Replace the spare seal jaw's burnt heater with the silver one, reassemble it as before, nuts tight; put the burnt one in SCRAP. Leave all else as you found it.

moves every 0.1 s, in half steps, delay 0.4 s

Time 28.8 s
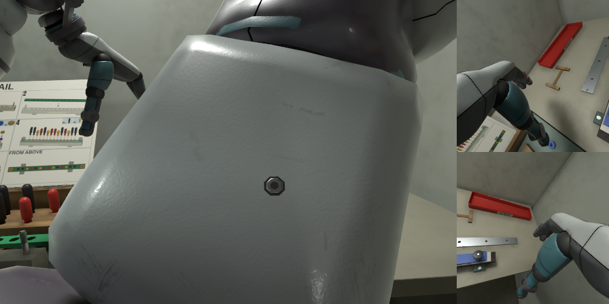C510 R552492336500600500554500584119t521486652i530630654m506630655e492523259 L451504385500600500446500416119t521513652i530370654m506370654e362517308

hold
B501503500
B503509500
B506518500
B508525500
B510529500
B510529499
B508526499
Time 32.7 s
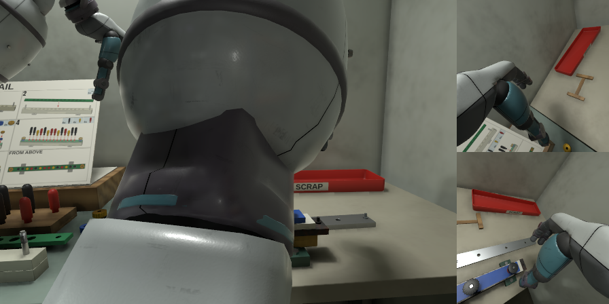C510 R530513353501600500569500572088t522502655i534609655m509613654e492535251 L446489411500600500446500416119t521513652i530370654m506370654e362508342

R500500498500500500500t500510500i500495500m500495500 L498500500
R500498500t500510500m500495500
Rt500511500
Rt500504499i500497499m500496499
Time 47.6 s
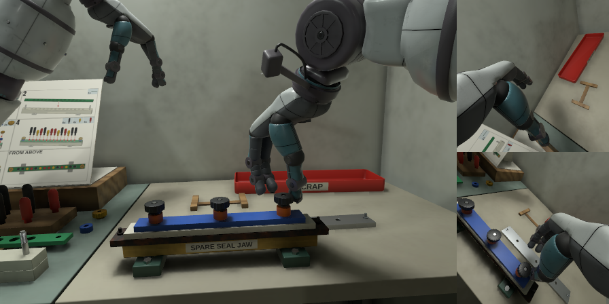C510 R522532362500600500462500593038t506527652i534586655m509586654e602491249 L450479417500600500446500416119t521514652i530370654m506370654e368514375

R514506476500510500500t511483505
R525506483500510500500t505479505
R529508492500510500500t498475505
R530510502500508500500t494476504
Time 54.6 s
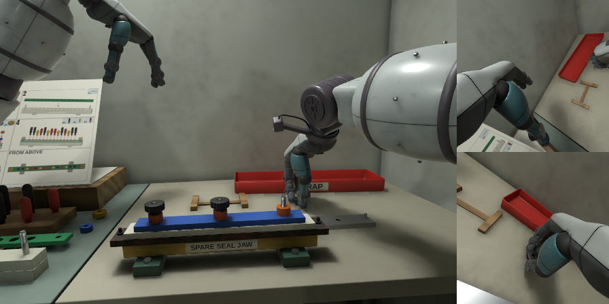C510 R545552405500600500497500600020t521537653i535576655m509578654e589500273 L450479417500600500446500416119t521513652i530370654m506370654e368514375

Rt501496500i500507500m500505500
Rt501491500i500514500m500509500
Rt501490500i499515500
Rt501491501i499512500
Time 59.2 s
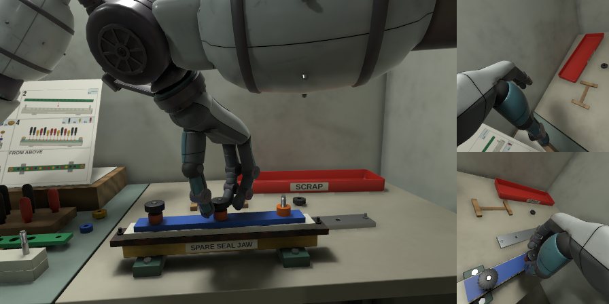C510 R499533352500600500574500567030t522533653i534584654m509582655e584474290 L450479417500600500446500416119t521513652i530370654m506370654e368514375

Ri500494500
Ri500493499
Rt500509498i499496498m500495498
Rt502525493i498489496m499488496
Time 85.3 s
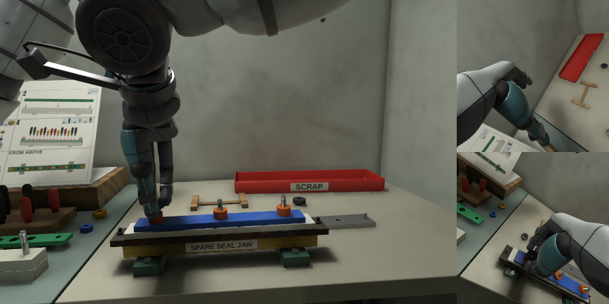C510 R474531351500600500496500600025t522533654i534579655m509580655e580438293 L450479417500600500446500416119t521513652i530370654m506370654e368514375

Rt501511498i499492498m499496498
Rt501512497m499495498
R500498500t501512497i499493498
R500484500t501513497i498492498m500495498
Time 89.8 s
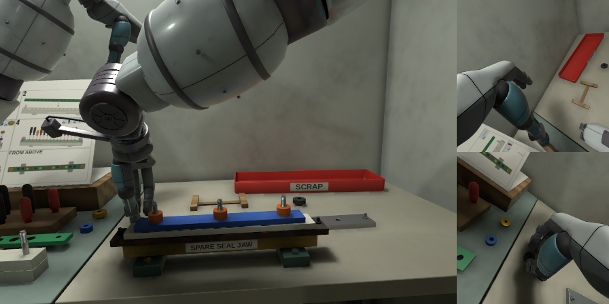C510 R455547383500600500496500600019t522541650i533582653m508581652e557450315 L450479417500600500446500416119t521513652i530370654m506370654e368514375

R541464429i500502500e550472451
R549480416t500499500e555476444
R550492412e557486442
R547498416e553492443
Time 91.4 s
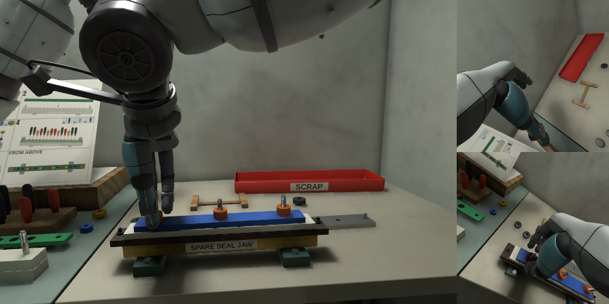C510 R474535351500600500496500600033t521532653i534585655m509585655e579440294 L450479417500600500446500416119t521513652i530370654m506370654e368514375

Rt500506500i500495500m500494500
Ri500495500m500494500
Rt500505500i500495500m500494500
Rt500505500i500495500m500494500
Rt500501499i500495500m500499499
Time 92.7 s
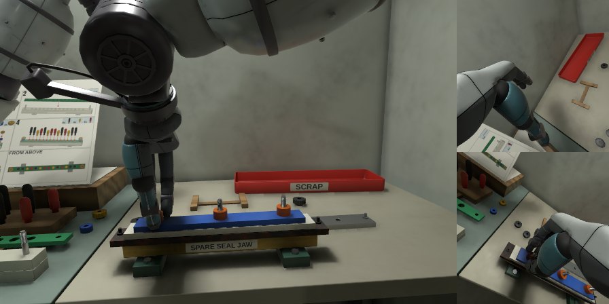C510 R474535351500600500496500600018t521536653i534572655m509577654e579441294 L450479417500600500446500416119t521513652i530370654m506370654e368514375

R500492500
R500474500i499492497
R500456500m500497499e500466490
R498448502e496454489
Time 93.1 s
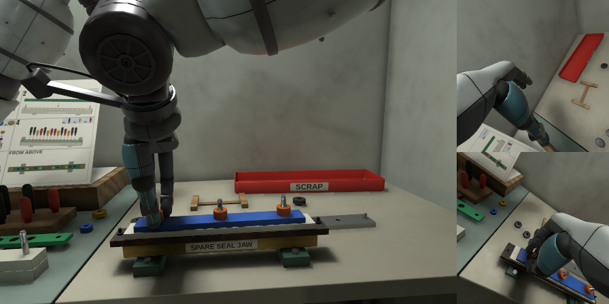C510 R474535351500600500496500600016t521537653i534571655m509576654e579441294 L450479417500600500446500416119t521514652i530370654m506370654e368514375

R484456502i498493498
R465474503t503508498i498494498
R443488506t503506499i498495499m501500500
R424498507i499494498e438496561
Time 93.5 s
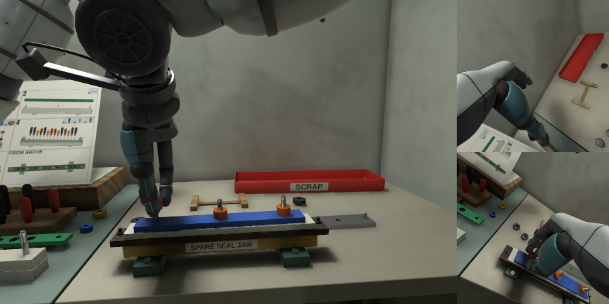C510 R473529351500600500496500600012t520539653i534571655m508573653e579438293 L450479417500600500446500416119t521513652i530370654m506370654e368514375

R422502506e432496563
R436506507m499500500
R459520502t502508498m499499500
R482542499t502507499
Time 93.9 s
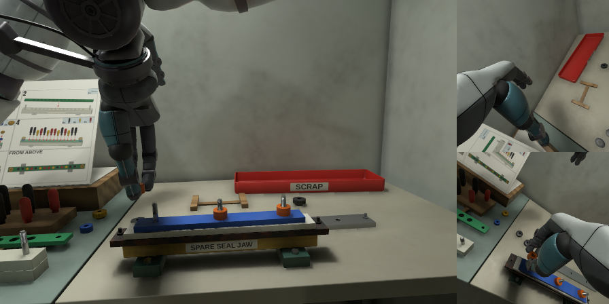C510 R465524352500600500496500600013t521539653i534572655m509573653e574433297 L450479417500600500446500416119t521513652i530370654m506370654e368514375

R496564501e493548519
R500580500t502506498e493556519
R498586500e495560518
R498582498e498564514
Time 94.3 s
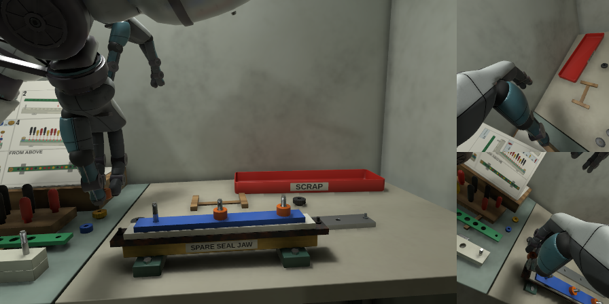C510 R453527353500600500496500600012t521539653i535571655m508573653e563434308 L450479417500600500446500416119t521513652i530370654m506370654e368514375

R500566500e499552510
R502548498t503508498m500498499e499534506
R500526498t503507499m500499500e497520504
Re498508502
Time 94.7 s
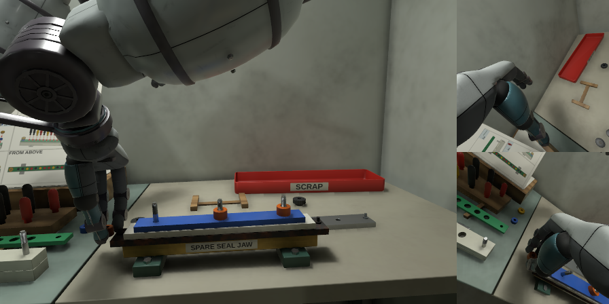C510 R453544353500600500496500600013t521539653i535571655m508573653e561445312 L450479417500600500446500416119t521513652i530370654m506370654e368514375

hold
R500506500t503509498m500499499
Rt503510497i498494498m500498498
Rt501505499i499497499m500499499
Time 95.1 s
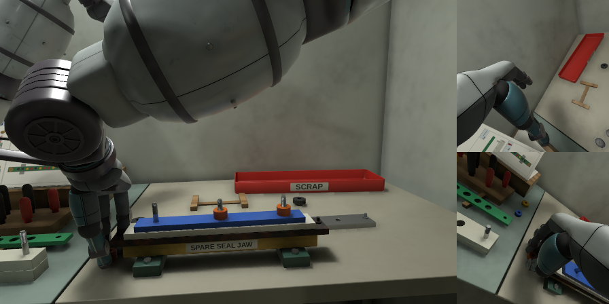C510 R453552353500600500496500600012t521539653i534570655m508573653e560453313 L450479417500600500446500416119t521513652i530370654m506370654e368514375

Rt500499500i501500500m500500501
Ri500501500m500501501
Rt500499500m500501500
Rt500499500i500502500m500502500
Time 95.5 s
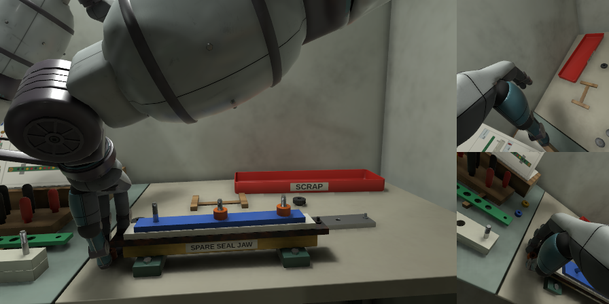C510 R453552353500600500496500600012t521539653i534570655m508572652e560453313 L450479417500600500446500416119t521513652i530370654m506370654e368514375

Rt501498500i500502500m500502500
Rt501494500i500507500m500506500
R500504500t501489501i501515500m500509501
Rt501488501i500517500
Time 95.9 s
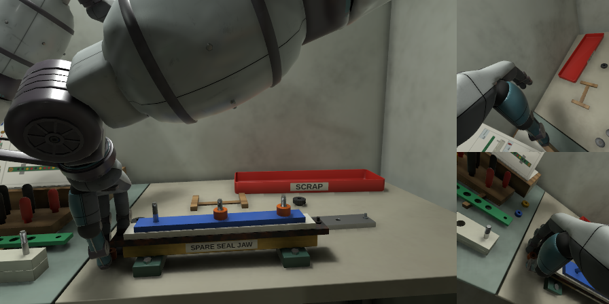C510 R453552353500600500496500600014t520538653i534571654m508574653e560453313 L450479417500600500446500416119t521513652i530370654m506370654e368514375

Rt501489501i499515500m500505501
Rt501491501
hold
Rt500501500i500499500
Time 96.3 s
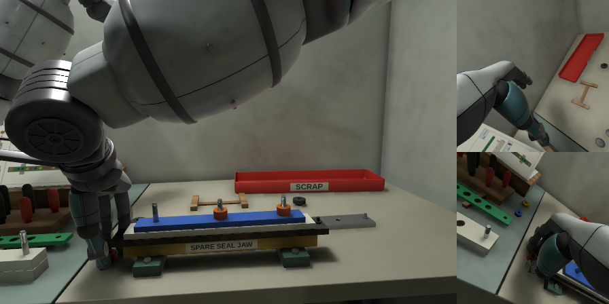C510 R453552353500600500496500600027t521533653i535581654m508581654e560453313 L450479417500600500446500416119t521513652i530370654m506370654e368514375

Rt500503500
R500492498i500497500
R500472500i500497500e503476496
R500446500i500497501e503454492
R500424500i500497501e504440488
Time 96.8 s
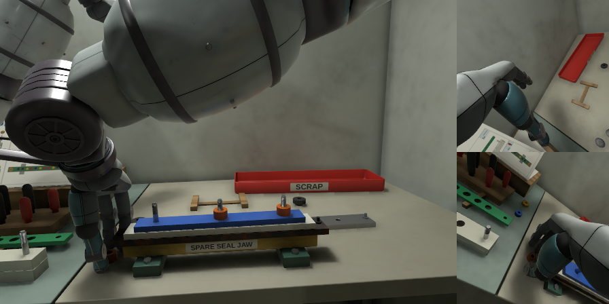C510 R453552353500600500496500600040t522528653i533592654m509584654e560453313 L450479417500600500446500416119t521514652i530370654m506370654e368514375

R500414500i500497500e509436483 Le502502500
R500412500t500504500i500499500m500498500e507436481
R504422501t499500500i500499500m501500500e509444479
R510444501t500501500i500499500m500499500e515458478
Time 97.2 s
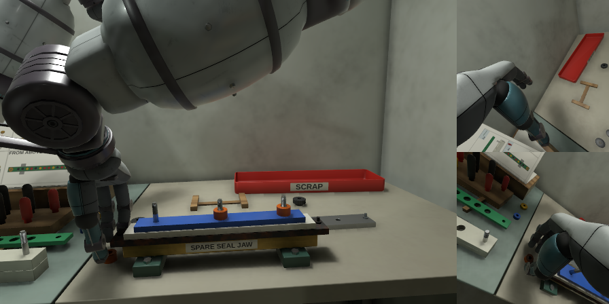C510 R453546353500600500496500600035t522531653i533588654m509584654e561449312 L450479417500600500446500416119t521513652i530370654m506370654e368514375

R526466502t500499500m500501500e527472472
R551486500m500501500e540486460
R575496499e561494442
R597500498e576502424
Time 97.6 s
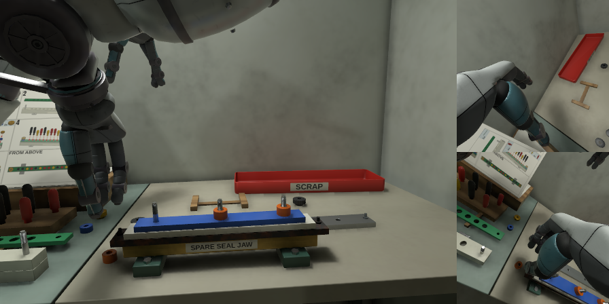C510 R453531353500600500496500600032t522532653i533586655m509584654e562436308 L450479417500600500446500416119t521513652i530370654m506370654e368514375

R607500498e582502411
R612502497e579502405
R606500498e569502407
R599500499e558500412
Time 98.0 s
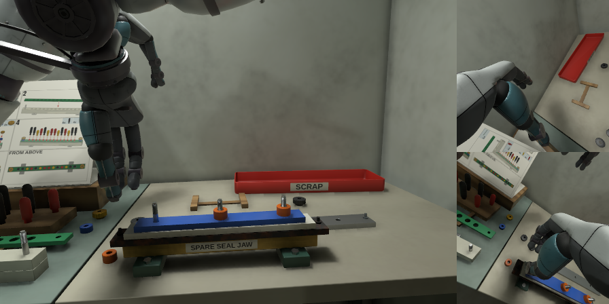C510 R462524353500600500496500600032t522532653i533585655m509585654e570432300 L450479417500600500446500416119t521513652i530370654m506370654e368514375

R581504500
R559510501
R533526499
R514544500
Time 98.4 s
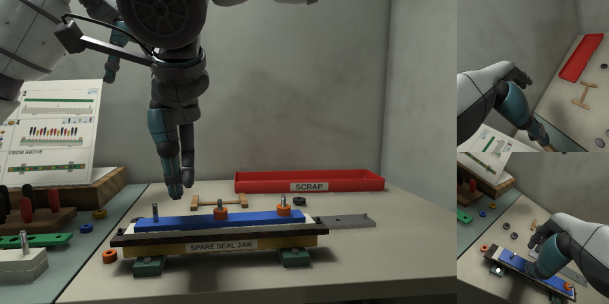C510 R483524353500600500496500600033t522532653i533585655m509585654e587433281 L450479417500600500446500416119t521513652i530370654m506370654e368514375

R504550501e500534512
R500542500e498522512
R498526500 Le498498500
hold
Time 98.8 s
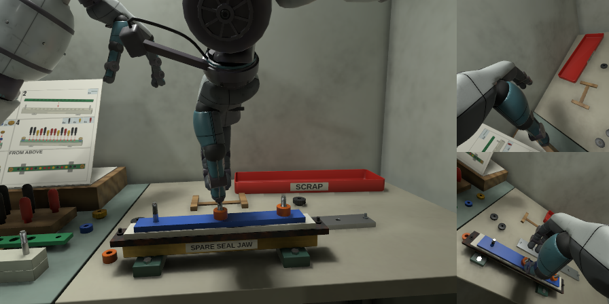C510 R498527352500600500496500600033t522532653i533585655m509585654e594435270 L450479417500600500446500416119t521514652i530370654m506370654e368514375

hold
hold
hold
Rt500502500i500497500m500497500
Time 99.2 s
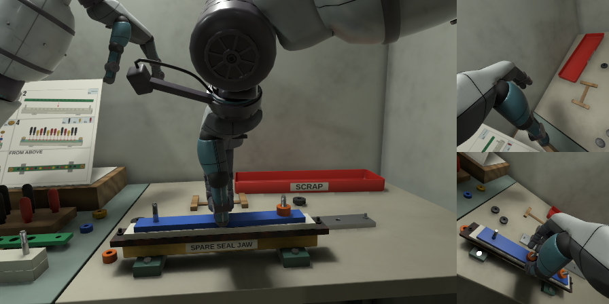C510 R499536352500600500496500600033t522532653i533585655m509585654e595441272 L450480417500600500446500416119t521513652i530370654m506370654e368515375

Rt500504500i500495500m500495500
R500500500m500495500
Rt500503500i500495500m500495500
Rt500503500i500495500m500495500
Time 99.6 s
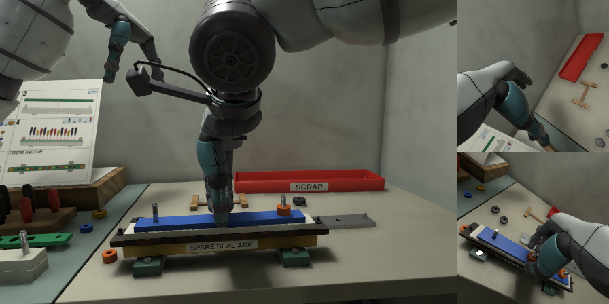C510 R499536352500600500496500600033t522532653i533585655m509585654e594440272 L450479417500600500446500416119t521513652i530370654m506370654e368514375

Rt500503500i500495500m500495500
Rt499503500i500495500m501500500
Rt499499500i500495500m500501500
Ri500494500
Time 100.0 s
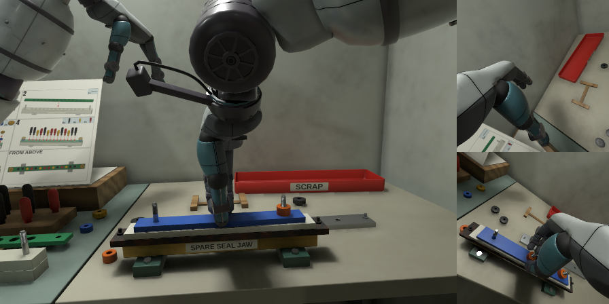C510 R499536352500600500496500600023t522535653i533579655m509579654e594440272 L450479417500600500446500416119t521513652i530370654m506370654e368514375

Ri500494500
Rt501506499i500498499m500497499
Rt501511498i499498498m500495498
Rt502515497i499496498m500494498
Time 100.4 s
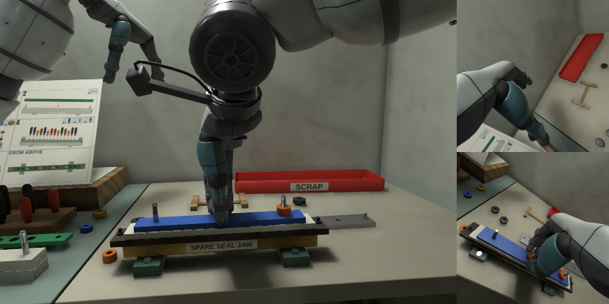C510 R499535352500600500496500600018t521537653i534574655m509577655e594440272 L450479417500600500446500416119t521513652i530370654m506370654e368514375

Rt502512497i499495498
R500492500i499494498m499494498
R500474500
R500456502
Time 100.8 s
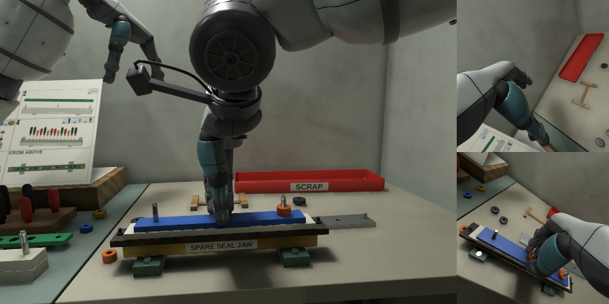C510 R499535353500600500496500600016t521537653i534572655m509576654e594440272 L450479417500600500446500416119t521513652i530370654m506370654e368514375

R499446506t502511497i498493498
R492454515
R481472530
R468490550t502507499i499493498m501500500e468486550
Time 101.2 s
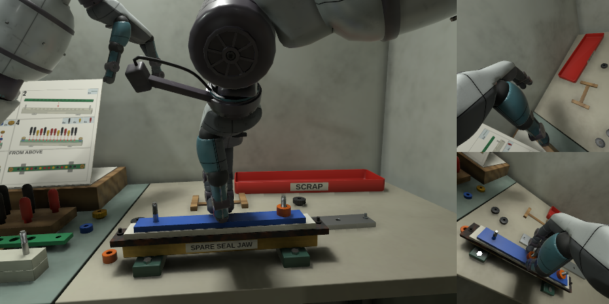C510 R499533352500600500496500600013t521539653i534572655m509572653e595439271 L450479417500600500446500416119t521513652i530370654m506370654e368514375

R453498570e455492572
R445504581e445500583
R443510580i499494498m500499500e445510581
R451524568t502508498i499493498e451518569
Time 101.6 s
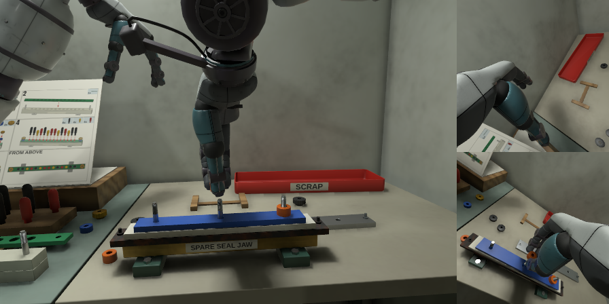C510 R497525355500600500496500600012t521540652i534573655m508572653e593434272 L450479416500600500446500416119t521514652i530370654m506370654e368514375

R464542553t503510497m499498499
R479562533t503511497i498492497m499497498
R489578517m500497499e490558529
R497584506e495560519
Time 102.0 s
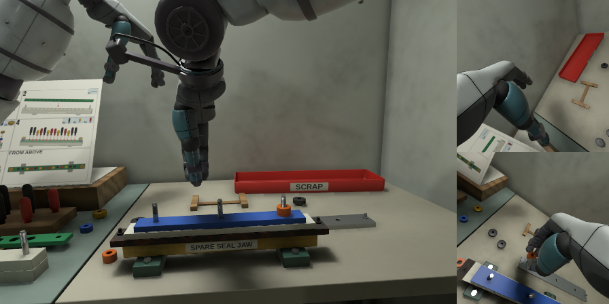C510 R488525369500600499496501600013t521539653i534573655m509573653e582433288 L450479417500600500446500416119t521513652i530370654m506370654e368514375

R498582500e496558516
R500568498t503508498i498492498m500498499e501550508
R500548498t503506499i499493498m500499500e499536506
R500528498
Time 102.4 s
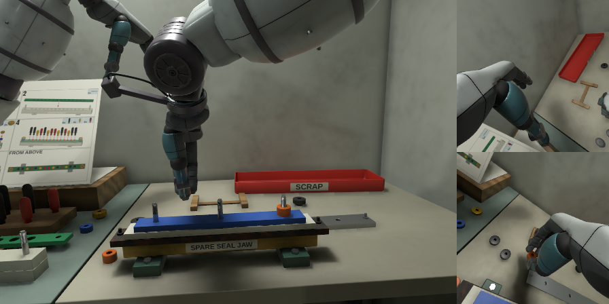C510 R481537379500600499496501600012t521540653i534573655m509572653e576442298 L450479417500600500446500416119t521513652i530370654m506370654e368514375

R500508500t502507498i499494498
Rt502509498m500499499
Rt502510498i498494498m500498499
Rt503511497i498493498
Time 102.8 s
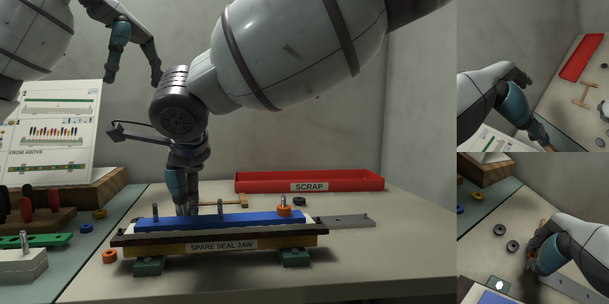C510 R481552379500600500496500600013t521540653i534572655m509572653e575452300 L450480417500600500446500416119t521513652i530370654m506370654e368514375

Rt501506499i499496499m500499500
Rt501500500i501500500m500500501
Rt500499500i500501500m500501500
Ri500501500
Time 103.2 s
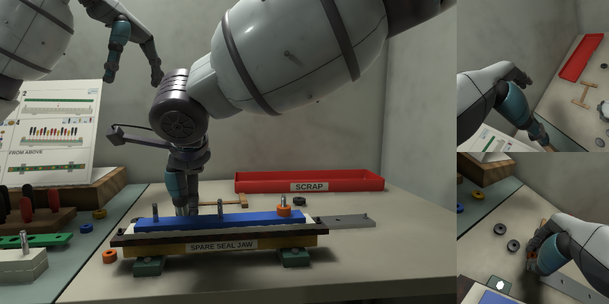C510 R481552379500600500496500600012t521539653i534572655m509572653e575453300 L450479417500600500446500416119t521513652i530370654m506370654e368514375

Rt500498500i500502500m500502500
Rt501498500i500502500m500502500
Rt501494500i500507500m500506500
Rt501489500i500514500m500509500
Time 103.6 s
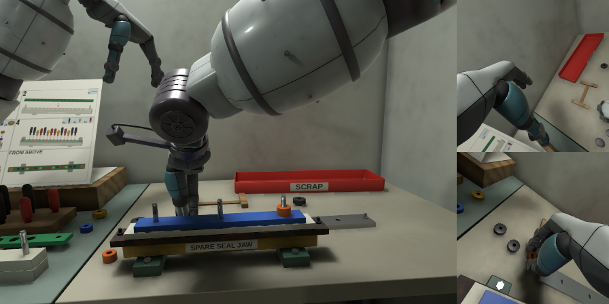C510 R481552379500600500496500600014t521539653i534572655m509573654e575453300 L450479417500600500446500416119t521513652i530370654m506370654e368514375

Rt501487501i500516500m500508501
Rt501488501i500514500
Rt501491501m500502500
Rt501492501m500502500
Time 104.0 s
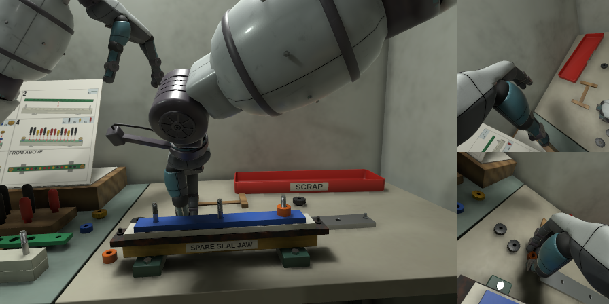C510 R481552379500600500496500600017t521538653i534574654m509576654e575453300 L450479417500600500446500416119t521513652i530370654m506370654e368514375

Rt500500501i500499501
Rt500503500i500497500
R500494498i500497500
R500474498i500495500
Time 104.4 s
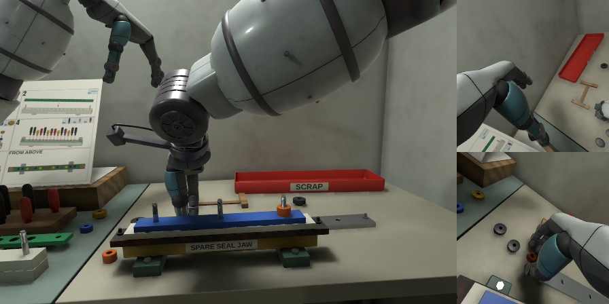C510 R481552379500600500496500600037t522529653i534590654m509583654e575453300 L450479417500600500446500416119t521513652i530370654m506370654e368514375

R500446500e501456492
R502422500i500501500m500499500
R511412496t500506499i500499499m500497499
R522416487t499498500i500501500m499500500e518438464
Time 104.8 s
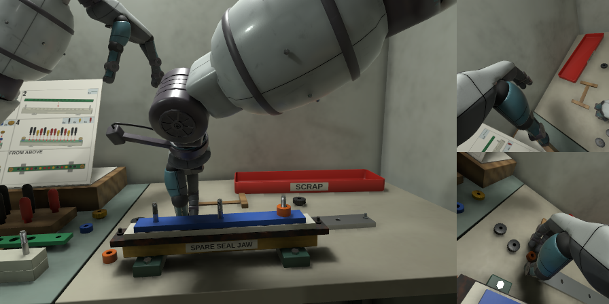C510 R481551379500600500496500600036t522530653i534588654m509585654e575452300 L450479417500600500446500416119t521514652i530370654m506370654e368514375

R540426478t500502500i500497500m500499500
R558444466t500505499i500496500m500497499
R573462456t501510498i499494499m500495498e552472421
R587484448t500497501i500502501m500502501e558482410
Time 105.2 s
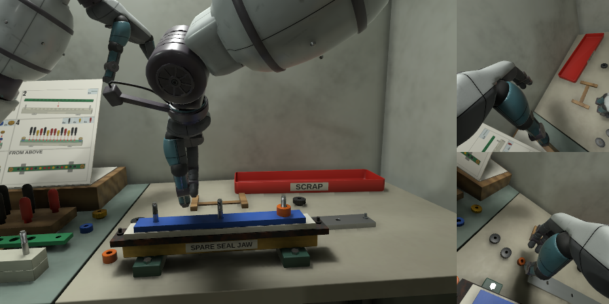C510 R482535378500600500496500600031t522533652i534586654m509583654e577443297 L450479417500600500446500416119t521514652i530370654m506370654e368514375

R593496445t499494502i500502501e559492402
R595502444e558500396
R593500445498500500500
R587500448t500499500
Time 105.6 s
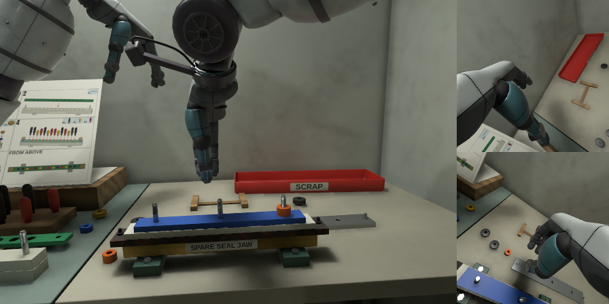C510 R495524371500600501496499600022t522539651i533582654m509580653e585433284 L450479417500600500446500416119t521513652i530370654m506370654e368514375

R571504458e533506418
R549510469e521502442
R529526484
R513546494
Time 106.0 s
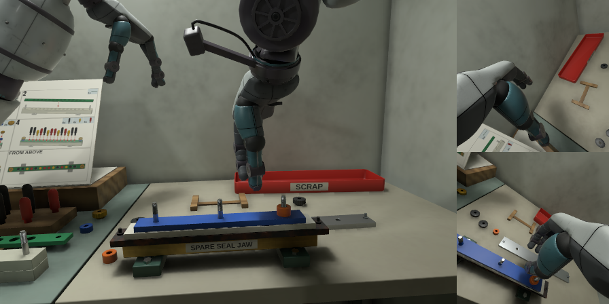C510 R515524359500600501496499600032t521532654i533584655m509584655e597433262 L450479417500600500446500416119t521513652i530370654m506370654e368514375

R502552498
R500542500
R500524500
R498510500
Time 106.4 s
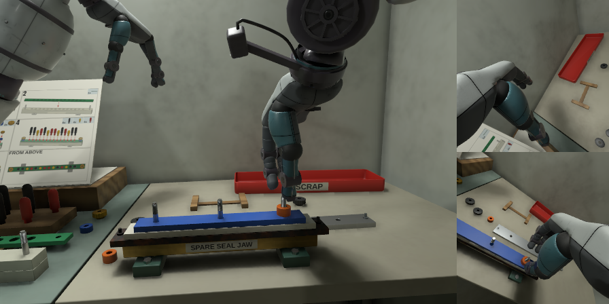C510 R524527353500600501496499600033t521531653i533584655m509584655e603435249 L450479416500600500446500416119t521513652i530370654m506370654e368514375

R498502500
Re500492500
hold
hold
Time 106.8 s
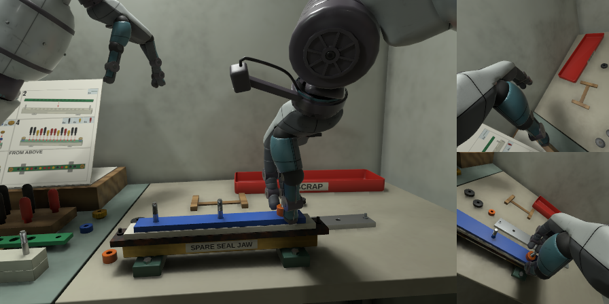C510 R524535353500600500496500600033t521531653i533584655m509584655e604442251 L450479417500600500446500416119t521513652i530370654m506370654e368514375

hold
Rt500504500i500496500m500496500
Rt500506500i500494500m500494500
Ri500494500
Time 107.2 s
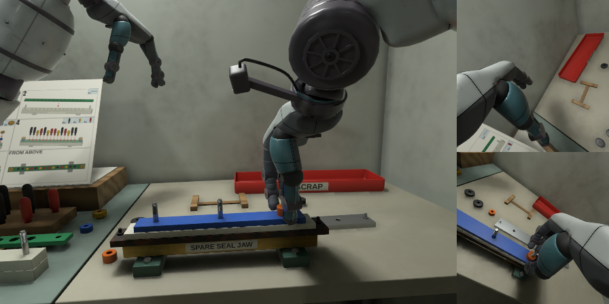C510 R524536353500600500496500600033t521531653i533584655m509584655e603441251 L450479417500600500446500416119t521513652i530370654m506370654e368514375

Rt500505500i500494500m500494500
Rt500499500i500497500m500499500
Rt500503499i500498499m500498499
Rt500505498i500498498m500498498
Ri500498499
